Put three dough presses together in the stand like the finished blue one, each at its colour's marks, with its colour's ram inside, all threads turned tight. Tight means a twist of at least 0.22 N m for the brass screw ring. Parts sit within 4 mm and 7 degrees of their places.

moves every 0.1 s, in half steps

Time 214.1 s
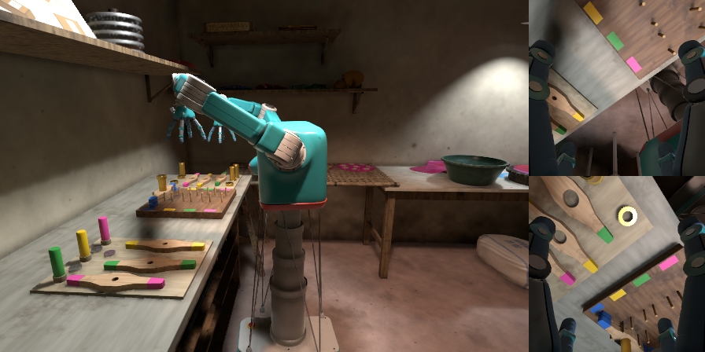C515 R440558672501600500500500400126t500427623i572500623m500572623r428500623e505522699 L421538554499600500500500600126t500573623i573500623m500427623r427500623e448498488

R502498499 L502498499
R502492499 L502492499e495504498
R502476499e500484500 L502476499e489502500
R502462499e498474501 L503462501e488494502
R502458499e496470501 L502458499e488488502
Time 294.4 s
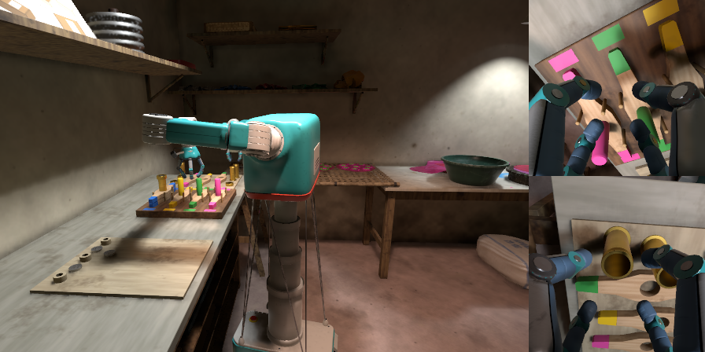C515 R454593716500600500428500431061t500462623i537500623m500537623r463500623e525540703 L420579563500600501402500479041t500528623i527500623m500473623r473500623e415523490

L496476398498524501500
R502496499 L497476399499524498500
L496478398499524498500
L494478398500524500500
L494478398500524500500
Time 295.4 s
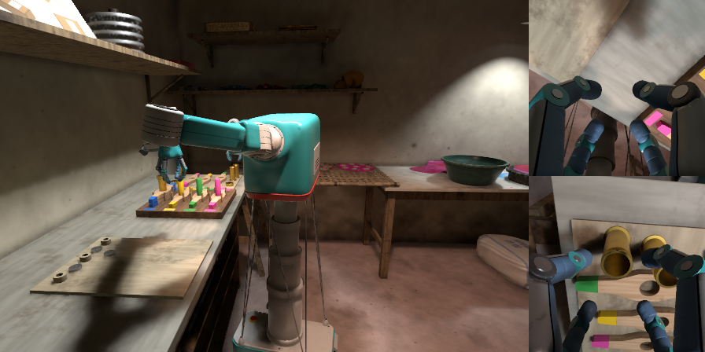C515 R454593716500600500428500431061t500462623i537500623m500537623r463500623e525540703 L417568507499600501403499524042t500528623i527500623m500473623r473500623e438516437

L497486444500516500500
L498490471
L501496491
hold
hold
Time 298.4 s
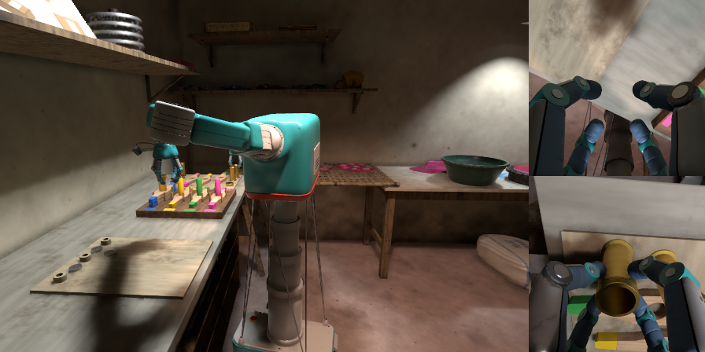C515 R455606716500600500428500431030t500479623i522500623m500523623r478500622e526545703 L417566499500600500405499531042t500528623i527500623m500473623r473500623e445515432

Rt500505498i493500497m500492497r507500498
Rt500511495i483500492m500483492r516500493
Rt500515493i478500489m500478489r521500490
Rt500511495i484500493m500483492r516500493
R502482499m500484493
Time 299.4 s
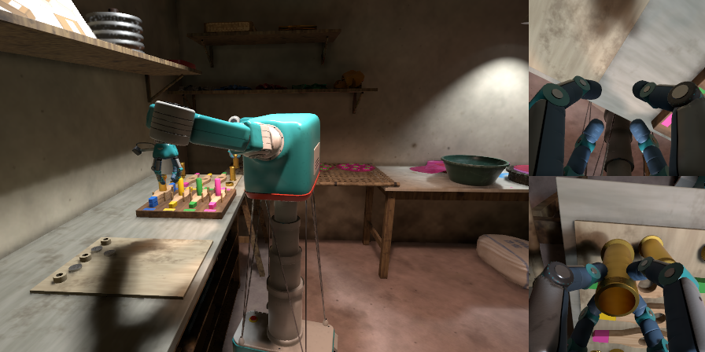C515 R455587715500600500429500430028t500480623i521500622m500522623r479500623e526537703 L417566499500600500405499531042t500528623i527500623m500473623r473500623e445515432

R489416451500482500500i480500490m500480490r520500490
R483440426500474500500i481500491r519500491
R477464409500468500500m500481491r518500491
R473480399500466500500t500512494i482500491
R473488399500464500500i482500492m500482492e458500496
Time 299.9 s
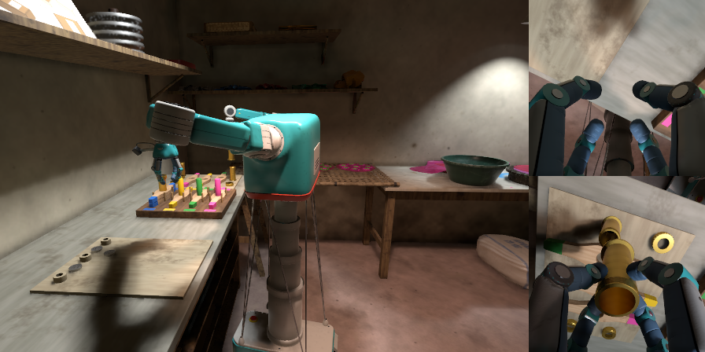C515 R449573694500600501448500414028t500480623i521500622m500522623r479500622e520535702 L417566499500600500405499531042t500528623i527500623m500473623r473500623e445515432

R473490399500464500500r517500492e452498491 Le501494502
R473490397498464501500e448492491
R473490399498464501500e442490486
R475488399500464500500e436490482
R473488399500466500500e433490477
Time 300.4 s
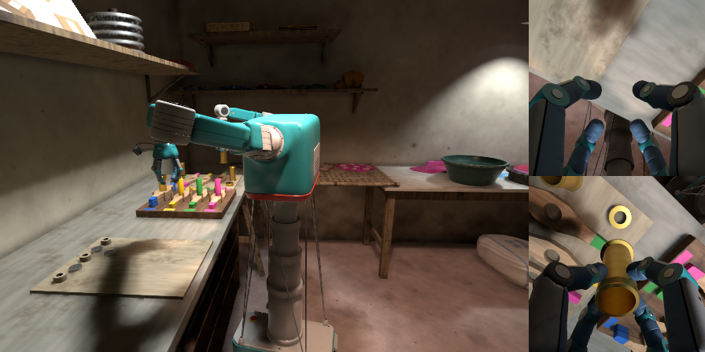C515 R442571666500600500481500402028t500480622i521500623m500522623r479500622e504533699 L416566499500600500405499531042t500528623i527500623m500473623r473500623e445514432

R473490399500466500500e431484471 Le500498500
R473490399500464500500e431490467 L502498499
R475488399500464500500e429486459
R475488399500464500500e428480453
R473488399498464501500e428486447
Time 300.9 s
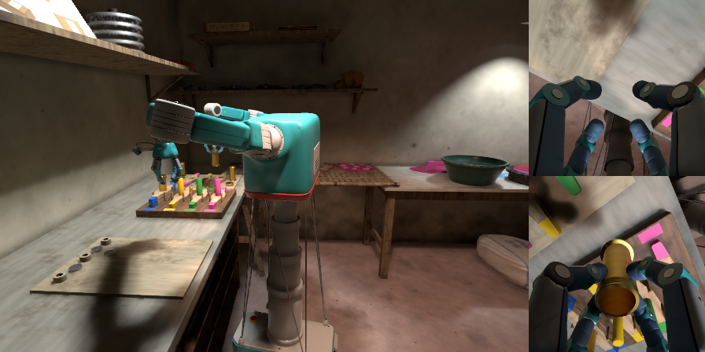C515 R434569638500600501515501401028t500480622i521500623m500522623r479500622e484528688 L416566499500600500405499531042t500528623i527500623m500473623r473500623e445514432

R473490399498466501500
R473488399500466500500
R473488399501464502500e437476429
R475490399501464502500e445472428
R475488399500464500500
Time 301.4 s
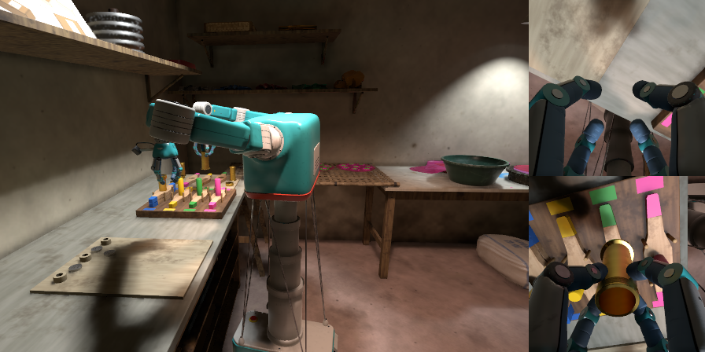C515 R426567610500600501548501412028t500480622i521500623m500522623r479500622e466524669 L416566499499600500405499531042t500528623i527500623m500473623r473500623e445514432

R477490411500468500500
R482492430498476501500
R491492456498484501500
R498494482
hold
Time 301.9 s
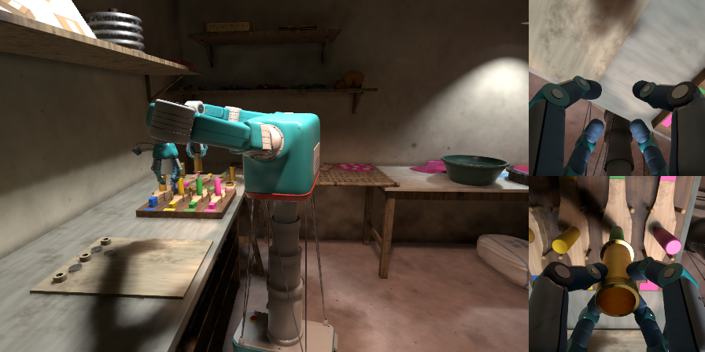C515 R422566594500600500564500423028t500480622i521500623m500522623r479500622e459523655 L416566499500600500405499531042t500528623i527500623m500473623r473500623e445514432

hold
hold
hold
R503512501
R503528501
R502532499
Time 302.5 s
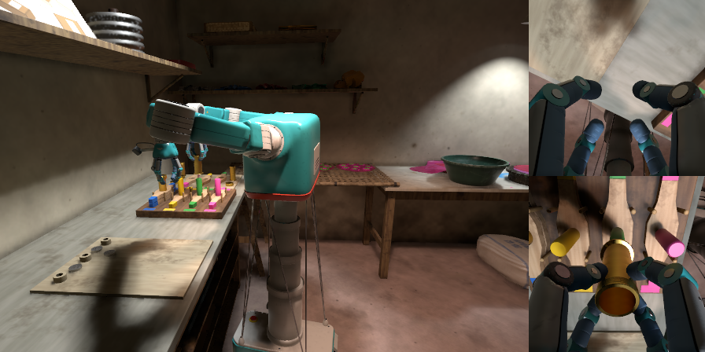C515 R422569594500600500564500423028t500480622i521500623m500522623r479500622e459525656 L416566499500600500405499531042t500528623i527500623m500473623r473500623e445514432

R502526499
R502520499
R502518499
R502526499
R501534497
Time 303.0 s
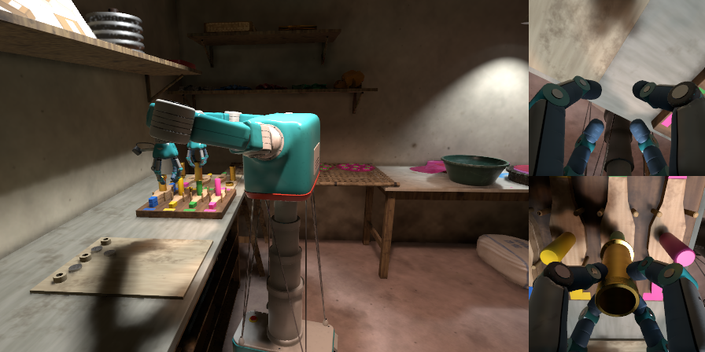C515 R422577594500600500564500423028t500480622i521500623m500522623r479500622e459529656 L416566499500600500405499531042t500528623i527500623m500473623r473500623e445514432

R501544497
R501554497
R502556499
R502550499
R502534499
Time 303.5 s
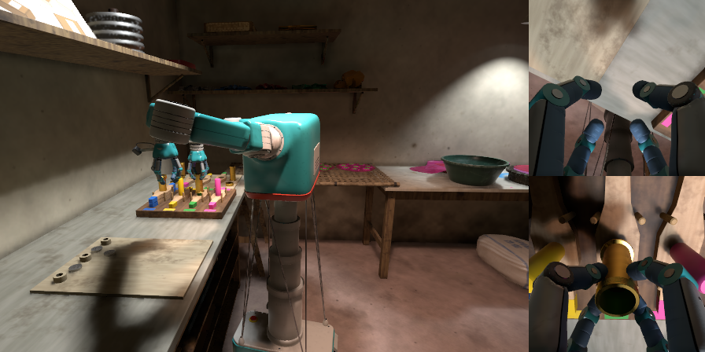C515 R422592594500600500564500423028t500480622i521500623m500522623r479500622e459537656 L416566499500600500405499531042t500528623i527500623m500473623r473500623e445514432

R502520499
R502506499
hold
hold
R502500499t500506498i491500497m500491497r509500497
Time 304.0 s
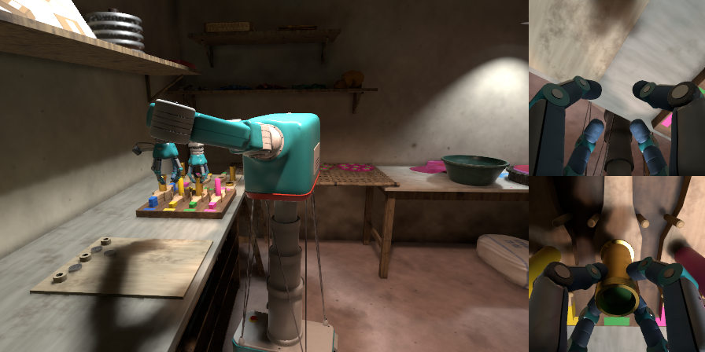C515 R422595594500600500564500423028t500480622i521500623m500522623r479500622e459539656 L416566499500600500405499531042t500528623i527500623m500473623r473500623e445514432

Rt500499500i499500500m500499500r501500500
Rt500499500i501500500m500501500r499500500
Rt500498500i502500500m500503500r497500500
Rt500497500i503500500m500504500r497500500
Rt500493500i507500500m500507500r493500500
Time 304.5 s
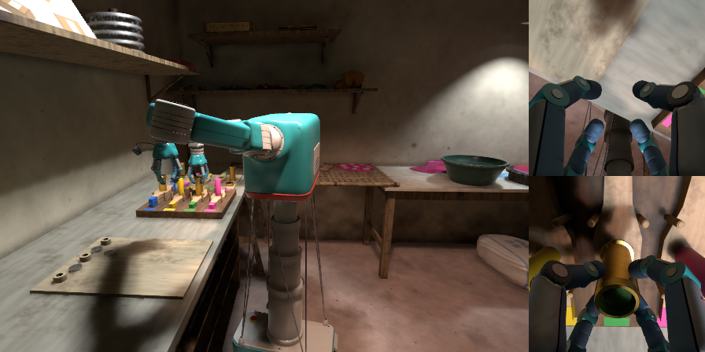C515 R422595594500600500564500423034t500477623i523500623m500525623r476500623e459539656 L416566499500600500405500531042t500528623i527500623m500473623r473500623e445514432

Rm500505500
Rr496500500
Rt500498500
hold
R501484502i501500500
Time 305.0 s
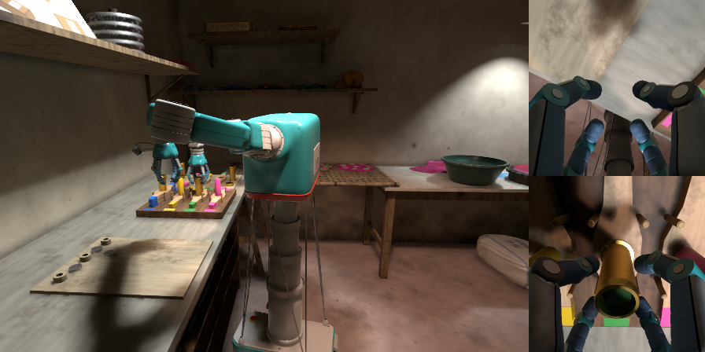C515 R422595594500600500564500423046t500470623i530500623m500530623r470500623e459539656 L416566499500600500405499531042t500528623i527500623m500473623r473500623e445514432

R501462504502500499500
R505448521t500492500i509500500m500509500r491500500
R508450552t500483500i517500500m500517500r483500500
R509468581t500477500i523500500m500524500r476500500
R510494596i518500500
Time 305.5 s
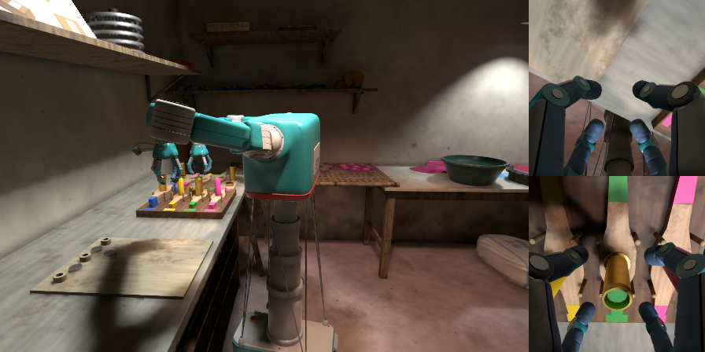C515 R423585605500600501564501423076t500454623i544500624m500544624r456500624e463533664 L416566499500600500405499531042t500528623i527500623m500473623r473500623e445514432

R511512598500498500500t500490500
R513518597
R513516599
R512516600
R509516599
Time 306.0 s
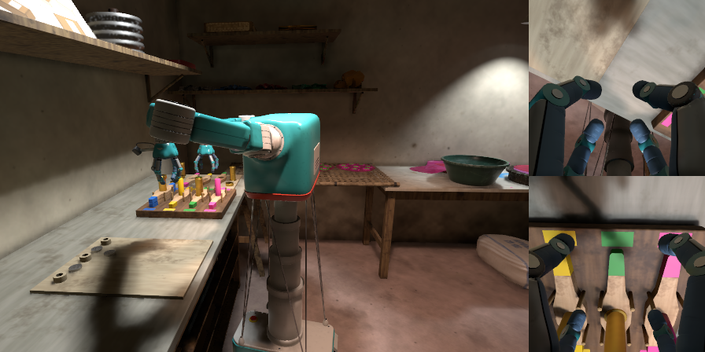C515 R426590632500600500565500424097t500445623i555500623m500555623r445500623e477535682 L416566499500600500405499531042t500528623i527500623m500473623r473500623e445514432

R511516598500498500500
R512516600
R512516600
R512516600
R511516598
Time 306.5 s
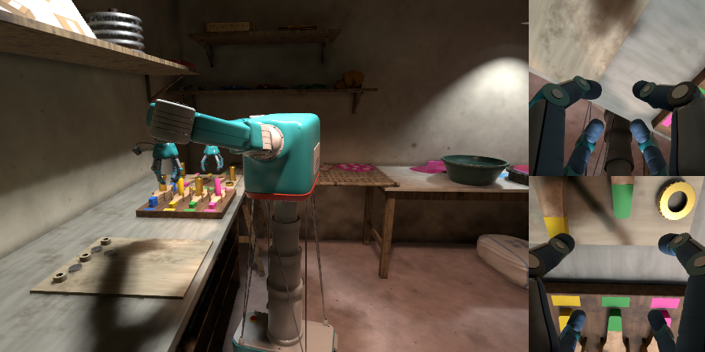C515 R428595660500600500565500424097t500445623i555500623m500555623r445500623e492535693 L416566499500600500405499531042t500528623i527500623m500473623r473500623e445514432

R511516598
R511516598501498502500
R512516600
R510516600
R510526594
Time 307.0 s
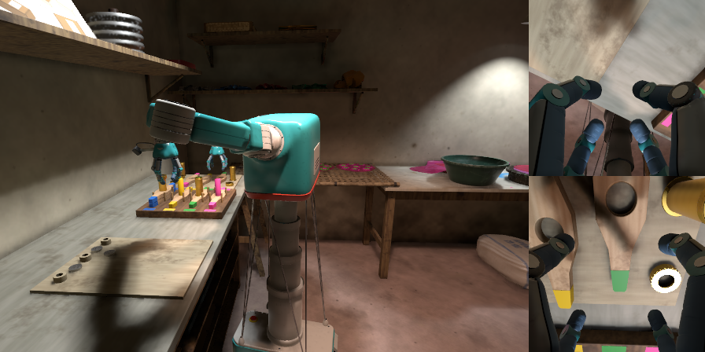C515 R431600688500600500566500425097t500445623i555500623m500555623r445500623e502536698 L417566499500600500405499531042t500528623i527500623m500473623r473500623e445514432

R511540585
R507548561
R504550530
R501538510
R501516502
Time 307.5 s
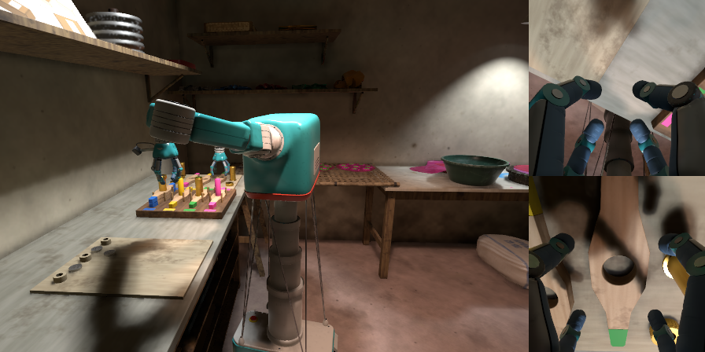C515 R432613702500600500566500425097t500445623i555500623m500555623r445500623e503542698 L416566499500600500405499531042t500528623i527500623m500473623r473500623e445514432

hold
hold
R502512495500498500500
R506530494
R505536496
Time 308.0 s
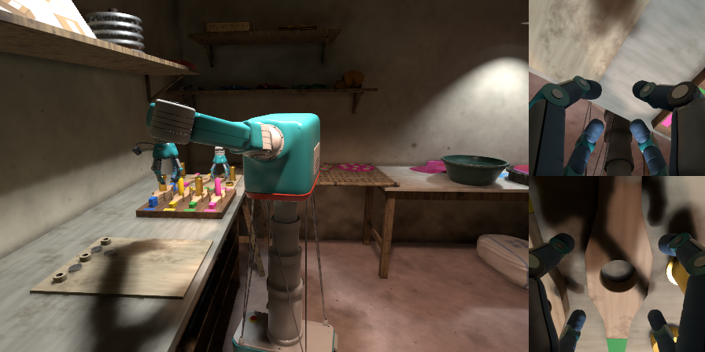C515 R433617701500600501567500426097t500445623i555500623m500555623r445500623e503544697 L416566499500600500405499531042t500528623i527500623m500473623r473500623e445514432

R501530497
R501518497
hold
hold
Rt500506500i497500500m500496500r504500500
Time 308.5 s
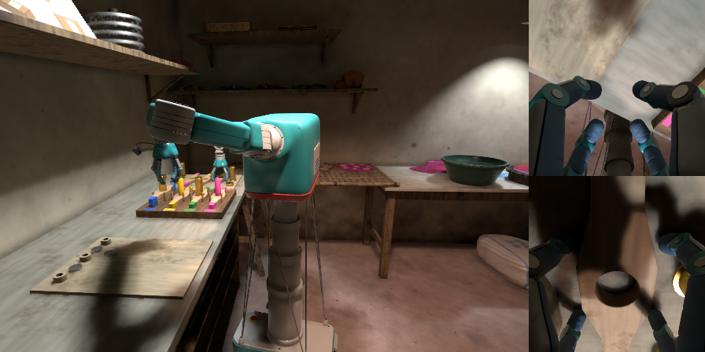C515 R433621701500600500567500426097t500445623i555500623m500555623r445500623e502546697 L416566499500600500405499531042t500528623i527500623m500473623r473500623e445514432

Rt500513500i489500500m500488500r512500500
R503498501500500500500i489500500r512500500
Rt500501500i498500500m500498500r501500500
R500498500t500502500i491500500m500491500r509500500
Rt500513498i476500496m500477496r523500496
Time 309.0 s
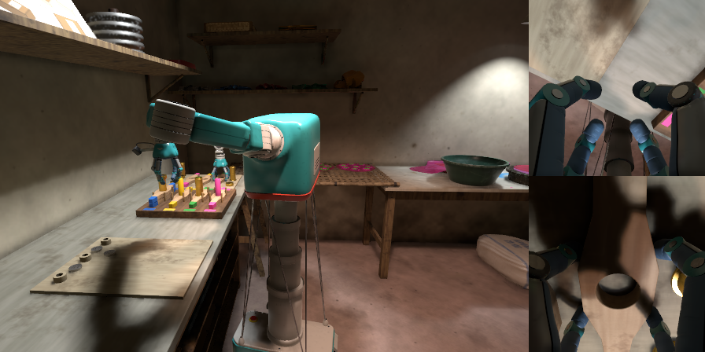C515 R433621701500600500567500426080t500454624i548500623m500547623r454500623e502546697 L416566499500600500405499531042t500528623i527500623m500473623r473500623e445514432

Rt500523494i463500490m500464490r536500489
Rt500522495i466500491m500467491r534500490
Rt500520496m500468492r532500491
Rt500519496i468500492m500469492r531500491
R500494500t500518496i469500492m500470492
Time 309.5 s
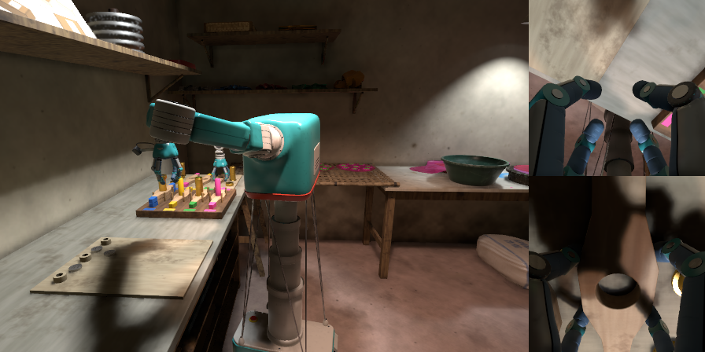C515 R433621701500600500567500426075t500456623i546500623m500545623r456500623e502546697 L416566499500600500405499531042t500528623i527500623m500473623r473500623e445514432

R502472499i469500493m500471493r530500492
R501444496i470500493
R500420481r529500492
R498408463t500518497
R495418438e496458501
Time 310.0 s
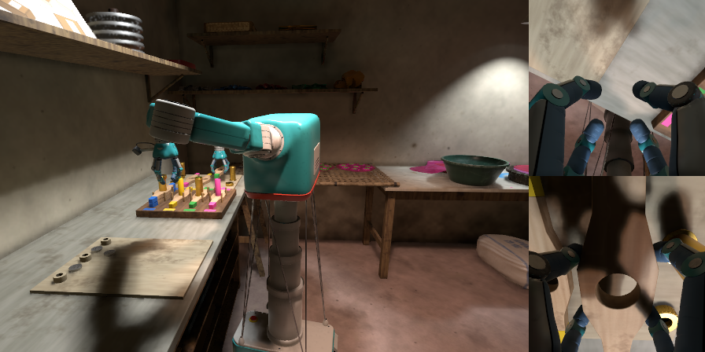C515 R433606697500600500567500426075t500456623i546500623m500545623r456500623e504539698 L416566499500600500405499531042t500528623i527500623m500473623r473500623e445514432

R493434418
R492452405
R490464400500502500500
R492472397
R492472397
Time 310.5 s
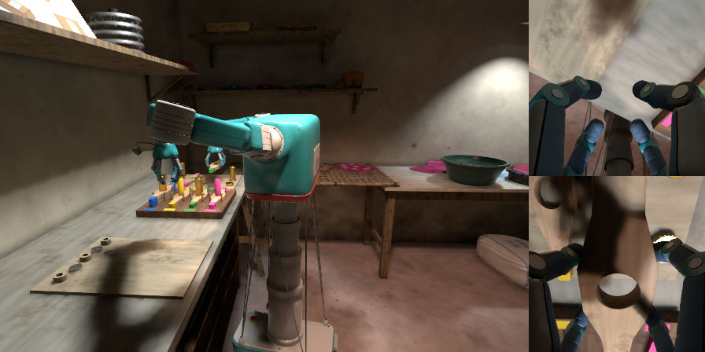C515 R430594671500600501566501425075t500456623i546500623m500545623r456500623e497534696 L416566499500600500405499531042t500528623i527500623m500473623r473500623e445514432

R490472398
R489472396
R491472395497502499500
R491472395
R492470397
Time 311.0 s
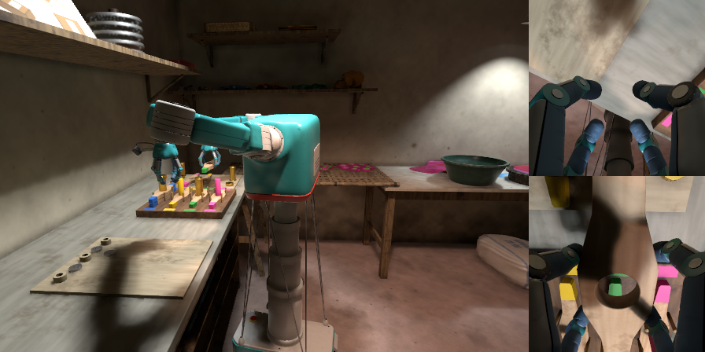C515 R427587642500600500565500424075t500456623i546500623m500545623r456500623e483533687 L416566499500600500405499531042t500528623i527500623m500473623r473500623e445514432

R492470397
R492472397500502500500
R490472398
R490472398
R492474397
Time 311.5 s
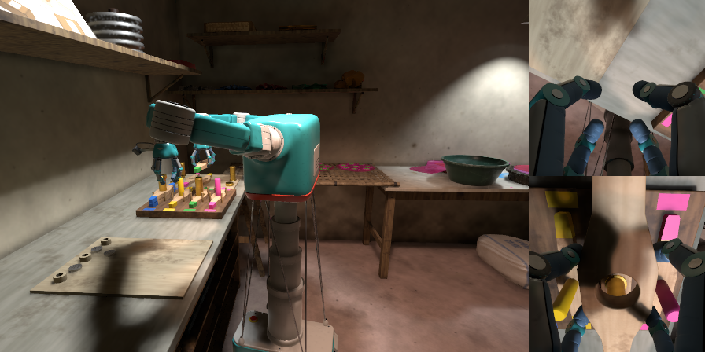C515 R424579614500600500565500424075t500456623i546500623m500545623r456500623e467530671 L416566499500600500405499531042t500528623i527500623m500473623r473500623e445514432

R492486399
R491502408500502500500
R494524441
R500540475
R502528495
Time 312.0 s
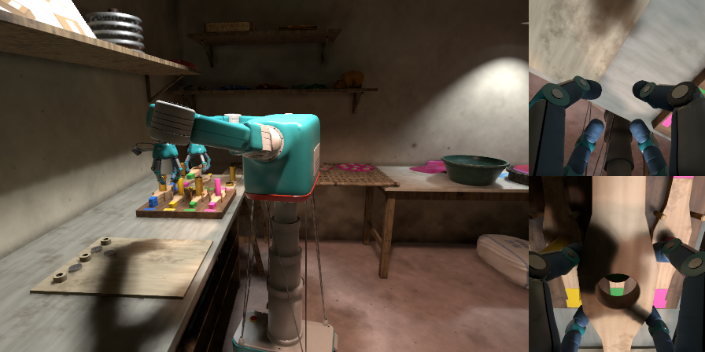C515 R422583594501600500564500423075t500456623i546500623m500545623r456500623e458532656 L416567499500600500405499531042t500528623i527500623m500473623r473500623e445514432

R502506499
hold
hold
R502508499
R501520497499500503500
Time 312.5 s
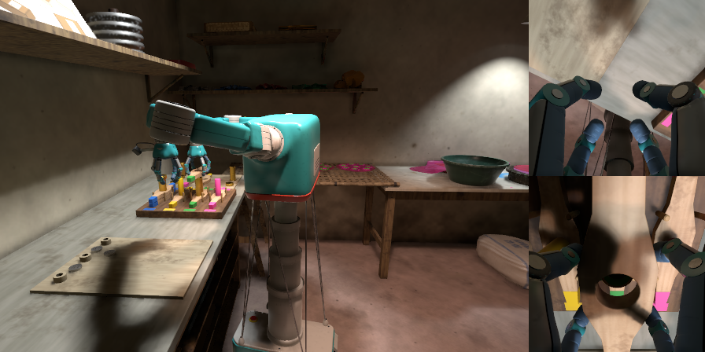C515 R422585594500600500564500423075t500456623i546500623m500545623r456500623e458534656 L416566499500600500405499531042t500528623i527500623m500473623r473500623e445514432

R501522496
R502516499
R502508499
hold
hold
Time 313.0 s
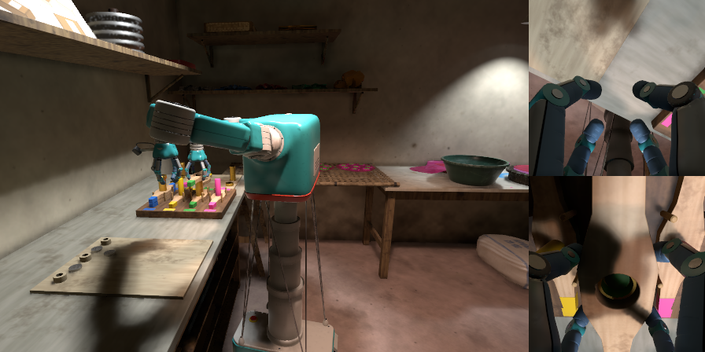C515 R422590593499600500564500423075t500456623i546500623m500545623r456500623e458536656 L416566499500600500405499531042t500528623i527500623m500473623r473500623e445514432

hold
R500518500
R500540500
R502550499
R504546499
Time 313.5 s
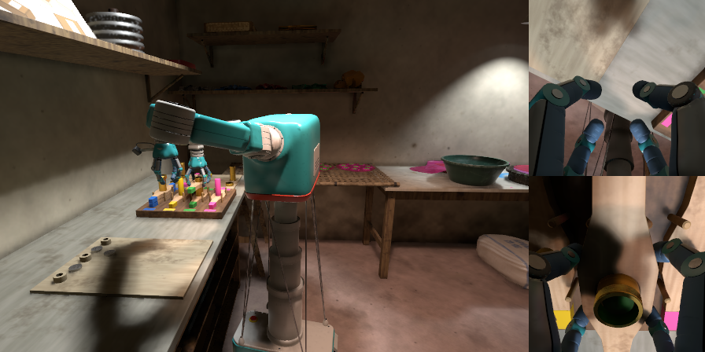C515 R422599593500600500564500423075t500456623i546500623m500545623r456500623e458540656 L416566499500600500405500531042t500528623i527500623m500473623r473500623e445514432

R502526499
hold
hold
hold
R502500499
R502504499503500501500
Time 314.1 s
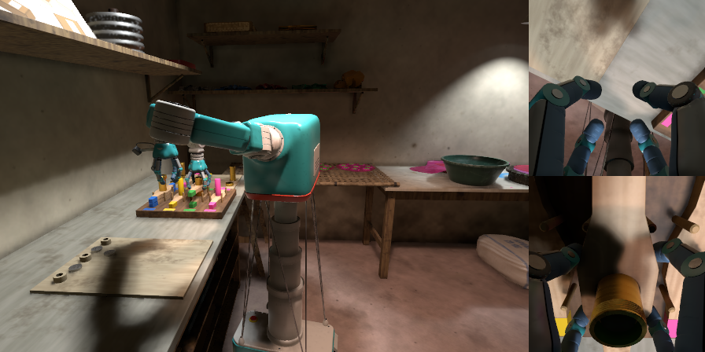C515 R422602593499600500564500423075t500456623i546500623m500545623r456500623e459542656 L416566499500600500405499531042t500528623i527500623m500473623r473500623e445514432

R502506499
R502506499
R502508499
R502508499
R502508499
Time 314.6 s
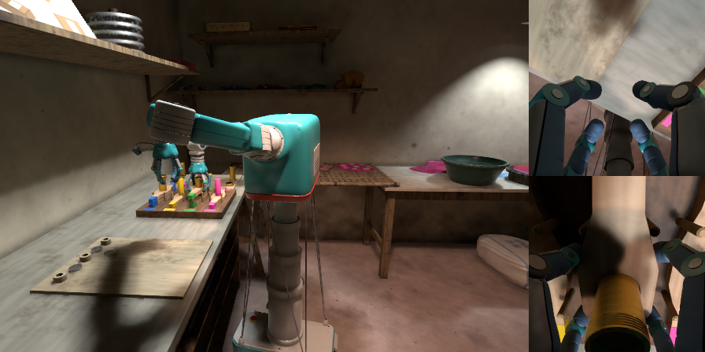C515 R422604593499600501564501423075t500456623i546500623m500545623r456500623e459544655 L416566499500600500405499531042t500528623i527500623m500473623r473500623e445514432

R502508499
R502506499i470499493m499471493r529499492
R500506500i470499493m499471493r529499492
R500508500i470499493m499471493r529499492
R502508499i470499493m499471493r529499492
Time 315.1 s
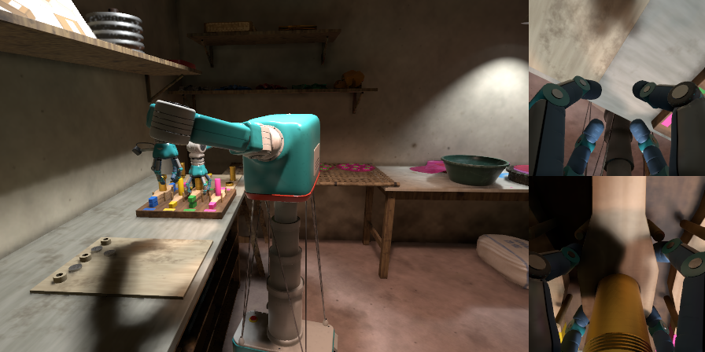C515 R422607593499600501564501423075t500456623i546500623m500545623r456500623e459545655 L416566499500600500405499531042t500528623i527500623m500473623r473500623e445514432

R502508499i470499493m499471493r529499492
R502508499i470499493m499471493r529499492
R502504499i470499493m499471493r529499492
R502500499i470499493m499471493r529499492
Ri470499493m499471493r529499492
Ri470499493m499471493r529499492
Ri470498493m499471493r529498492
Rt500509499i484499498m500485498r515499498
Rt500501500i500500501m500500501r501500500
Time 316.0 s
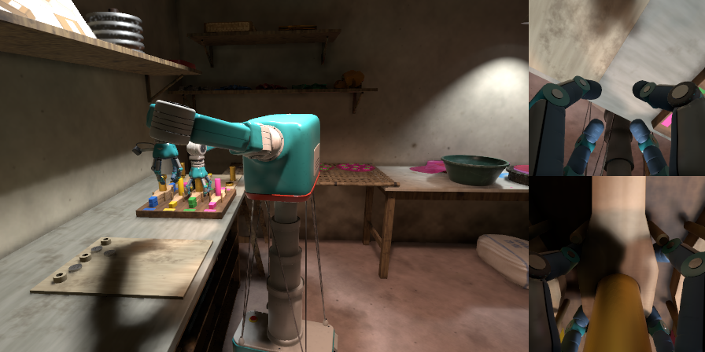C515 R422609593499600501564501423076t500455623i546500623m500545623r456500623e459547654 L416566499500600500405499531042t500528623i527500623m500473623r473500623e445514432

Rt500499500i501500500m500501500r499500500
Rt500498500i502500500m500502500r498500500
Rt500497500i503500500m500503500r497500500
Rt500496500i503500500m500503500r496500500
Ri503500500m500503500
Ri501500500
R500484500m500501500
R500458500i499500500
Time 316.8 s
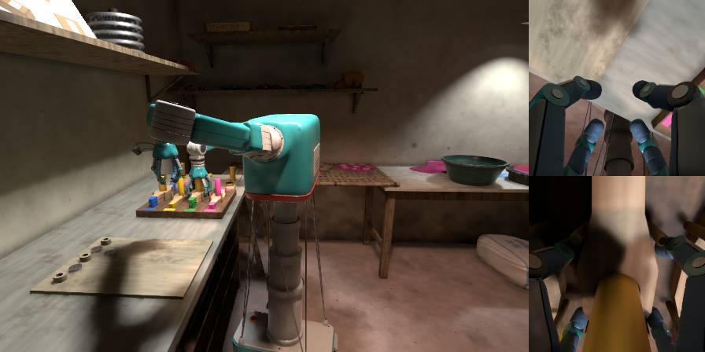C515 R422609593499600501564501423087t500450623i551500623m500550623r451500623e459546655 L416566499500600500405499531042t500528623i527500623m500473623r473500623e445514432

R503428501
R505404502
R510404522t500508500i492500500m500492500r508500500
R516418552499500498500t500512500i489500500m500488500r512500500
R523448577i489500500m500489500
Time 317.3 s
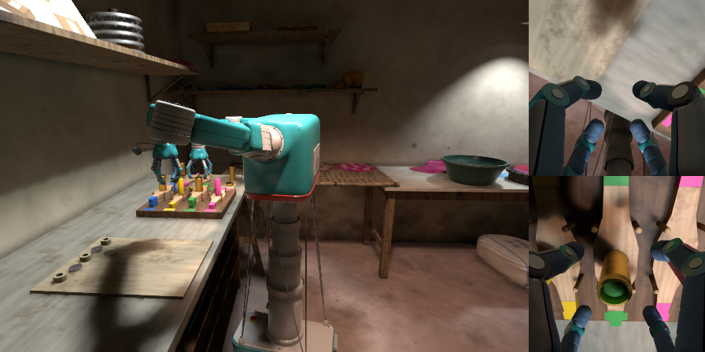C515 R423587599499600500564501423074t500456623i545500623m500544623r456500623e461534661 L416566499500600501405499531042t500528623i527500623m500473623r473500623e445514432

R529482594t500505499i490500499m500491499r510500499
R531504601t500502500i497500500m500497500r503500500
R530510604t500507499i491500498m500491498r509500498
R530512604t500501500i501500500m500501500r499500500
R530512604500500500500m500502500
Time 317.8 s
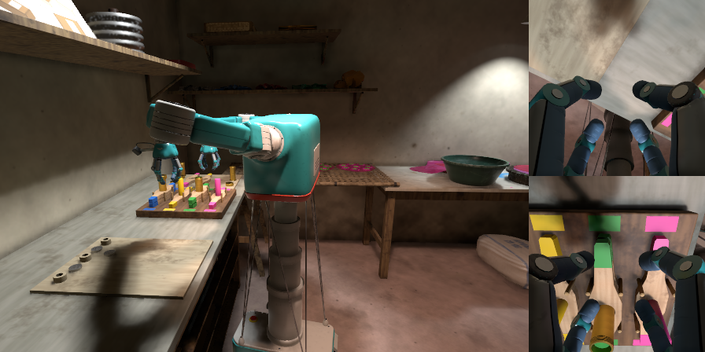C515 R431587627500600500564500423055t500465622i534500622m500534622r467500622e477533682 L416566499500600500405500531042t500528623i527500623m500473623r473500623e445514432

R530510604e575492558
R529510602e577488551
R529512602
R530512604
R530512604
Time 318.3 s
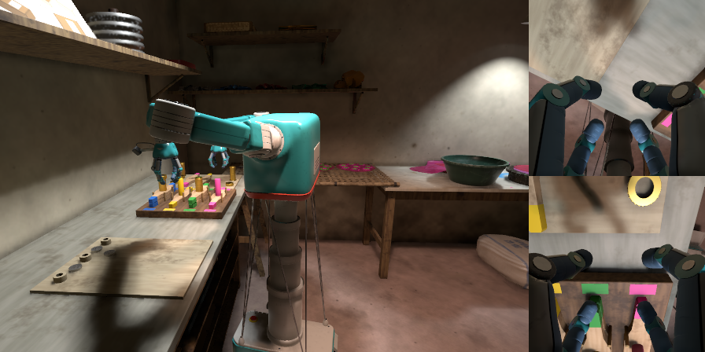C515 R439590656500600500564500423061t500463623i538500623m500538623r463500623e499531696 L416567499500600500405499531042t500528623i527500623m500473623r473500623e445514432

R529510602
R529510602
R530510604
R529510602
R529512602
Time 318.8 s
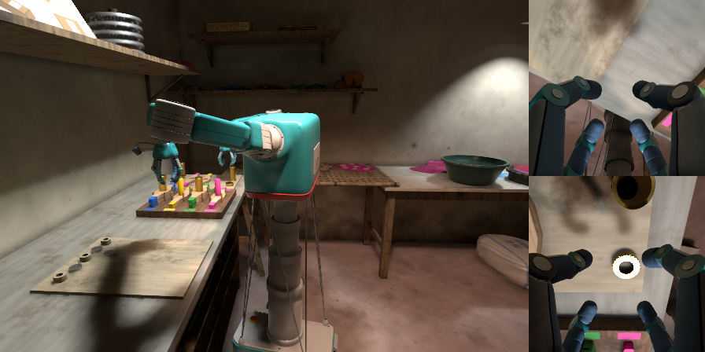C515 R447594684500600500564500423061t500463623i538500623m500538623r463500623e516529702 L416566499500600500405499531042t500528623i527500623m500473623r473500623e445514432

R528510592
R521506573
R514504546
R507500519
hold
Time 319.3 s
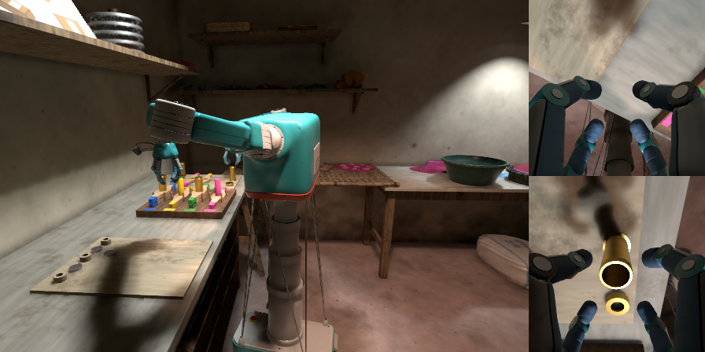C515 R452596701500600500564500423061t500463623i538500623m500538623r463500623e523528702 L416566499500600500405499531042t500528623i527500623m500473623r473500623e445514432

hold
hold
hold
R499518496t500503500i496500500m500496500r504500500
R497538492t500504500i495500500
R501544496t500504500m500496500r504500500
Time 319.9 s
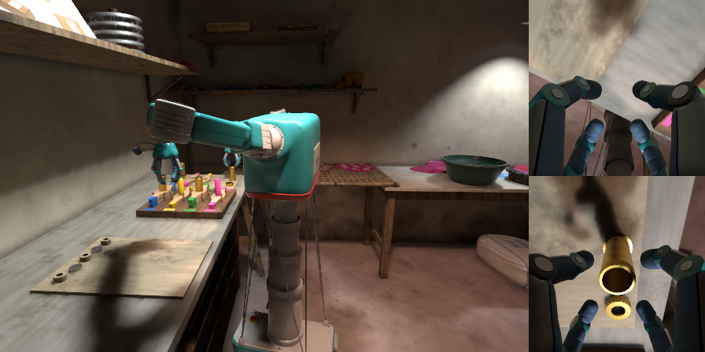C515 R451600700500600500564500423057t500465623i535500623m500535623r465500623e522530703 L416566499500600500405499531042t500528623i527500623m500473623r473500623e445514432

R501538497498500501500t500501500
R502520499t500508498i488500497m500487497r512500497
R502506499500500500500t500502500i497500500m500497500r503500500
R500498500t500508498i489500497m500489497r510500497
Rt500498502i504500502m500504502r495500502
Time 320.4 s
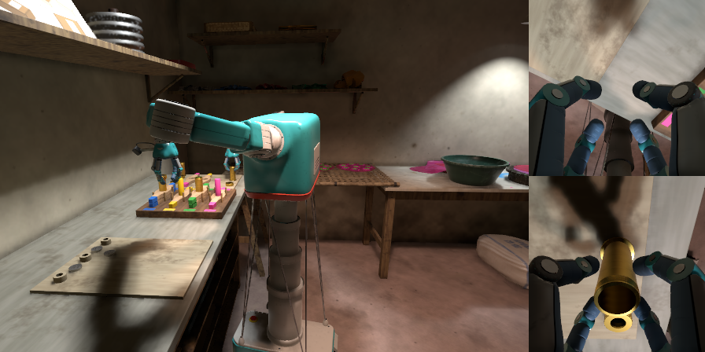C515 R451606700500600500564500423042t500471622i527500622m500527622r473500621e521532703 L416566499500600500405499531042t500528623i527500623m500473623r473500623e445514432

Rt500501501i499500501m500499501r500500501
Rt500502502i498500502m500499502r501500502
hold
Rt500505500i495500500m500496500r504500500
Ri498500500m500498500
